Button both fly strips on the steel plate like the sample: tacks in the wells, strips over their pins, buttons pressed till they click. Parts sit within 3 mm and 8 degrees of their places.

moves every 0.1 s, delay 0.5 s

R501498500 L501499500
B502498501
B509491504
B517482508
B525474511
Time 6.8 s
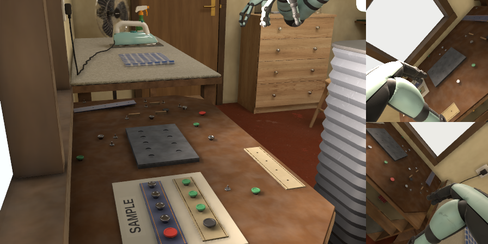C520 R564528588500600500404500472081t513490603i518589604m503590605e616524649 L562519495500600500596500528081t513510603i518411604m503410605e618479434

L494500504 B532468514
R495502503 B538462516
B542457518
B545455519
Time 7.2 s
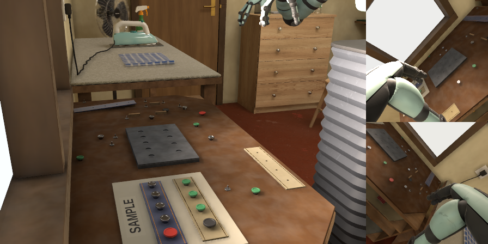C520 R560527589500600500404500470081t513490603i518589604m503590605e610524651 L560519495500600500596500529081t513510603i518411604m503410605e615479436

B546455520
B544456520
B541459518
B537463516
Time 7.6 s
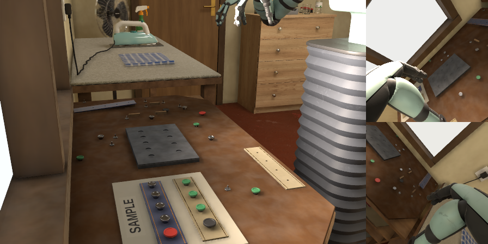C520 R540528594500600500406500467081t513490603i518589604m503590605e593524657 L543519501500600500594500533081t513510603i518411604m503410605e604479442

B531469513
B523476510
B515484507
B507493503
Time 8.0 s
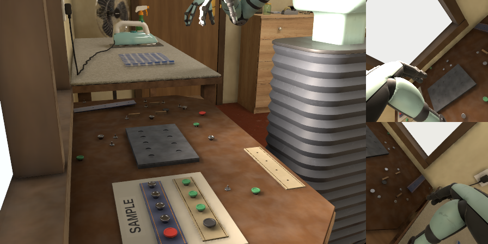C520 R512528600501600500408501461081t513490603i518589604m503590605e561524665 L521519506500600500592500539081t513510603i518411604m503410605e586479451

hold
hold
R502498499
hold
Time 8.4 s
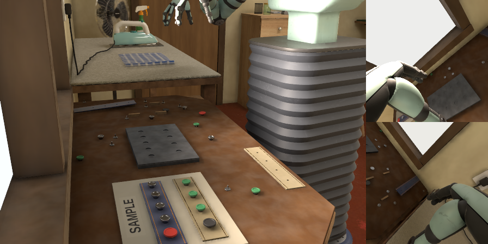C520 R493529603501600500410501457081t513490603i518589604m503590605e536524671 L506519510501600500590500543081t513510603i518411604m503410605e572479457

hold
hold
hold
hold
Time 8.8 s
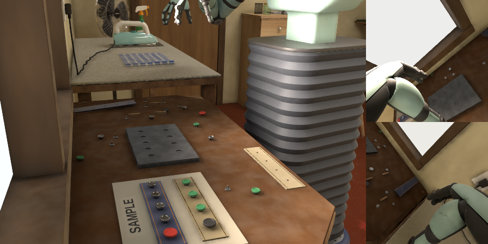C520 R494528602500600500410500457081t513490603i518589604m503590605e536524671 L507519509500600500590500543081t513510603i518411604m503410605e571479458

hold
R502498497500499500500
R500499490500495499500e491496497
R499498481500490498500e483491495
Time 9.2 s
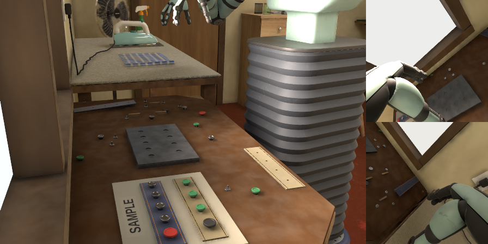C520 R493528602501600500410501457081t513490603i518589604m503590605e536524671 L506519509500600500590500543081t513510603i518411604m503410605e571479458

R500498472501485497500e475485492
R501497465502481496500e468478490
R501497461502479495500e463470488
R500496462503478495500e462463487
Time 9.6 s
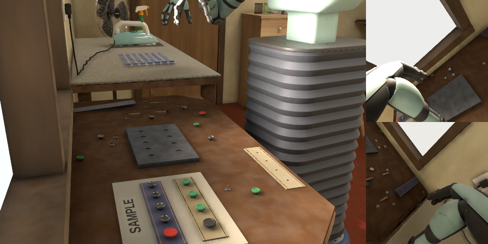C520 R494528601501600500410501456081t513490603i518589604m503590605e536524670 L506519509500600500590500543081t513510603i518411604m503410605e571479458

R497495467504479495500e464455487
R491493475504482495500e468448489
R484490483504487496500e474443491
R476486491502492498500e482441494
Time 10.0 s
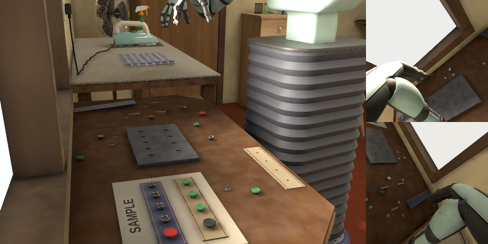C520 R493528588506600504424507436081t513490603i518589604m503590605e525517667 L506519509500600500590500543081t513510603i518411604m503410605e571479458

R467480498e490441498
R461475505498501502500e497444501
R458470511496505504500e502450503
R459467515494507505500e508458506
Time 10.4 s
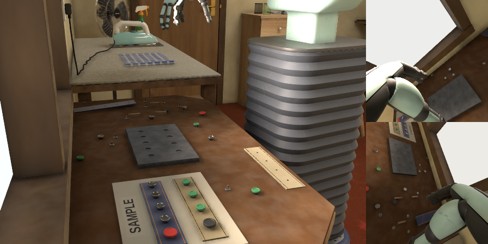C520 R490526576511599513446517418081t513490603i518589604m503590605e509498662 L506519509500600500590500543081t513510603i518411604m503410605e571479458

R462466517493507506500e509465505
R467469517493507506500e509473505
R475475515495506505500e508482505
R484482511496505504500e505490503
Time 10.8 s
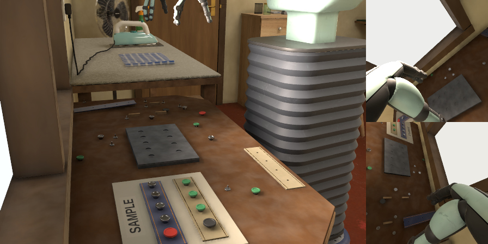C520 R472516577509599512447515417081t513490603i518589604m503590605e504467660 L506519509500600500590500543081t513510603i518411604m503410605e571479458

R492490505e503495502
R499495501
R501497499500500501500
hold
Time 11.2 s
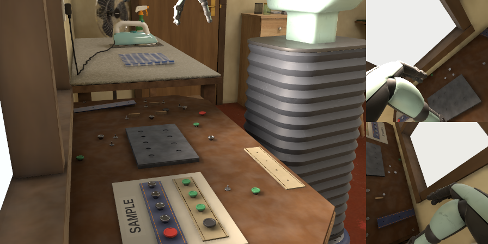C520 R458505583503600503439504421081t513490603i518589604m503590605e508456663 L506519509500600500590500543081t513510603i518411604m503410605e571479458

R502499500
hold
Li499500500m500511500
Li497500500m500533492
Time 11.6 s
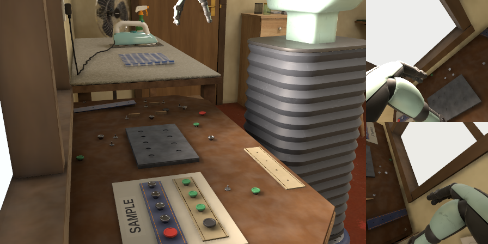C520 R454501585501600500436500423081t513490603i518589604m503590605e510453664 L506519509500600500590500543081t513510603i518411604m503410605e571479458

Li496500500m501547473
R502498499 Li496500500m502538461
Lm502519467
hold
hold
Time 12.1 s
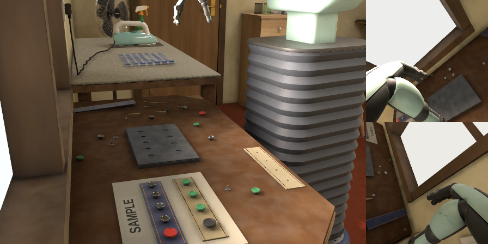C520 R454501585500600500436500423081t513490603i518589604m503590605e510453664 L506519509500600500590500543081t513510603i518411604m503413605e571479458

hold
L503499493500504500500t500496501i500505501
L504499484500508500500t500492500i500510497
L506499473500511500500t500489496i500512491
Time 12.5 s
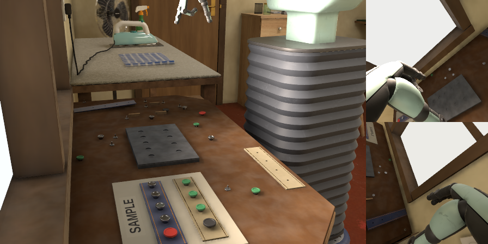C520 R454501585500600500436500423081t513490603i518589604m503590605e510453664 L506519509500600500590500543061t513510603i513412604m505463566e571479458

L508498464500512500500t500487490i500509488
L510498456500512500500t500488488i500509489
L511499451500513501500t500489490i500510494
L511499449500513501500t501489495i501510497
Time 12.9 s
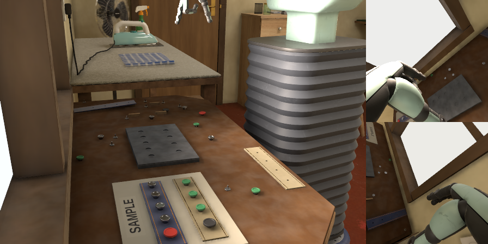C520 R454501585500600500436500423081t513490603i518589604m503590605e510453664 L506519508500600500591500540058t513510604i513414605m505463563e572480457

L511499448500513500500t501491498i501509499
L510499448500513500500t501490499i501505500
L510499449500513500500i501505500
L510499449500513500500t500496498i501507497m500500498
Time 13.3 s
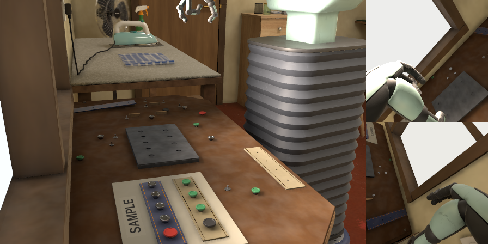C520 R454501585500600500436500423081t513490603i518589604m503590605e510453664 L509519493501600500597499524034t513493596i513430594m505463563e586482448

L510499448499512500500t499505500i500502500m500500499
L510500449499513500500t500501501
L511502449499513500500t501496499i501505499
L511507449499513500500t502481492i503517490m500500498
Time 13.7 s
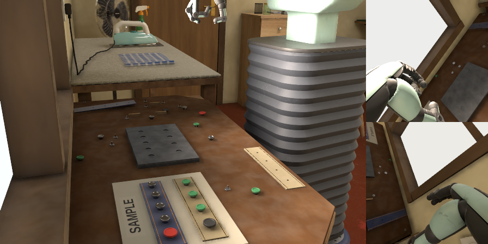C520 R455501585500600500436500423081t513490603i518589604m503590605e510453664 L513519470500600500600500504017t514482591i514441591m505463563e605481442

L510512451499513500500t500499500i499499501m500500501
L508513456499513500500t500504502
L507510464499512500500i497489505
L506507475499511500500
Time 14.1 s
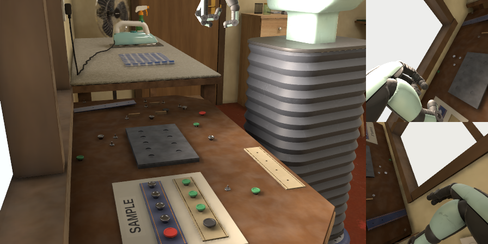C520 R455501585500600500436500423081t513490603i518589604m503590605e510453664 L518519448500600501599500485014t514481590i515445591m505463562e613481440

L504504484499509500500
L502501493499505500500
hold
hold
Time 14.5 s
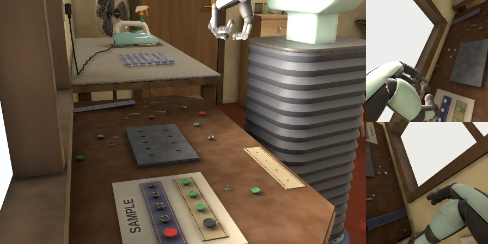C520 R455501585500600500436500423081t513490603i518589604m503590605e510453664 L522524426500600501594500466005t515473589i516449591m505464562e611485441

hold
hold
L501497501
L502496501
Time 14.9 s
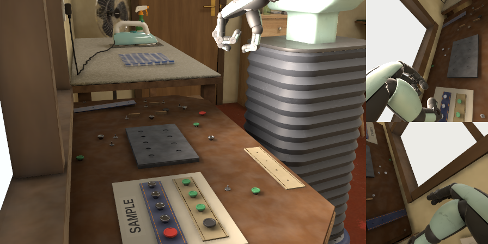C520 R454501585500600500436500423081t513490603i518589604m503590605e510453664 L523527418500600501589501454011t515477590i515444592m505463563e605487442

hold
hold
hold
R501500501 L501500501
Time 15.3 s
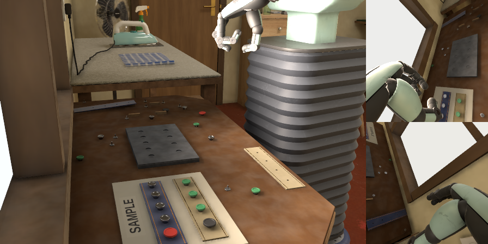C520 R455501585500600500436500423081t513490603i518589604m503590605e510453664 L523527418500600500589500454011t515477590i515444592m505463563e605487442

R501504501e497509499 L500504501e497509501
R500509500e496517500 L500509501e497516501
R500514500e496522500 L501514501e498520499
R500517501e496524500 L500517501e498523499
R501522501e496526500 L501522501e498526499
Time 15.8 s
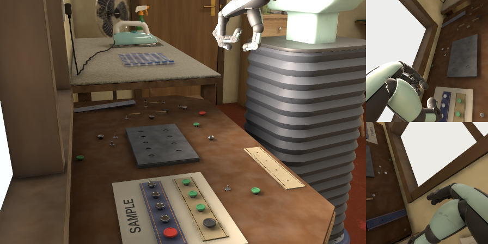C520 R455501585500600500436500423081t513490603i518589604m503590605e510453664 L524526418500600500589500454011t515477590i515444592m505463563e605487442

R501521501e496524500 L501521501e498523499
R501517501500500500500e496521500 L501516501500500500500e498519498
R501514501e496519499 L501514501e498518497
R501516501e496521499 L501516501e498521497
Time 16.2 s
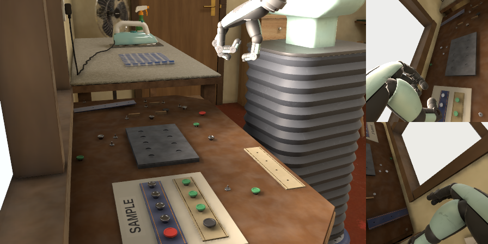C520 R454507584500600500436500423081t513490603i518589604m503590605e509459664 L523532418500600500589500454011t515477590i515444592m505463563e605492442

R501518500e496523499 L501518500e499522497
R501518500e496523500 L501517500e499521497
R501517501500500499500e496521500 L501516501e499520497
R501516501e496520499 L501516501e499519497
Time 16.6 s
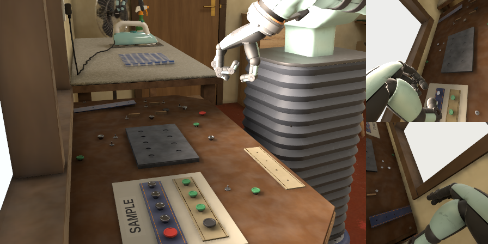C520 R454517584500600500436500423081t513490603i518589604m503590605e507471665 L523543418500600500589500454011t515477590i515444592m505463563e605504441

R501515501e496520499 L501515501500500499500e498519497
R501517501e496522500 L501517501e498521496
R500520501e496524500 L501520501e500523496
R500519500e495524500 L501519501e500523496
